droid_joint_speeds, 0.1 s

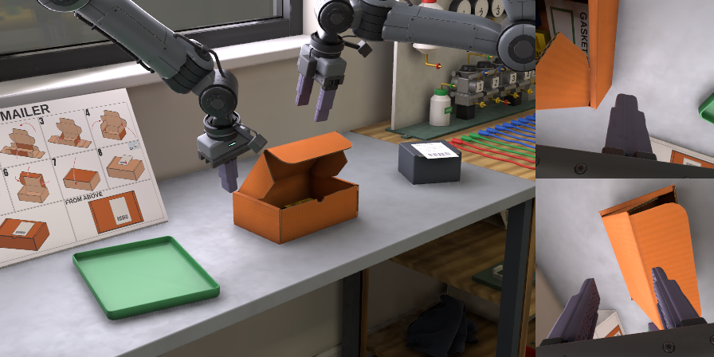R joints -3 17 -46 118 -21 -90 -27, 316 -25 244, 28 7 -96, -95 -11 -29, 58. L joints 44 50 -108 109 -17 -42 130, 295 174 118, 25 -18 -95, -18 96 -23, 0. Torso joints 763. Base. Camera -1128 787 659, 85 -42 -32, -44 -90 -1

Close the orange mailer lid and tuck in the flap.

[-0.16, -0.32, 0.31, -0.10, -0.10, -0.20, -0.50, 0.38, 0.00, -0.02, 0.01, 0.00, -0.01, -0.01, 0.01, 0.99, -0.002, 0.000, 0.000, 0.00]
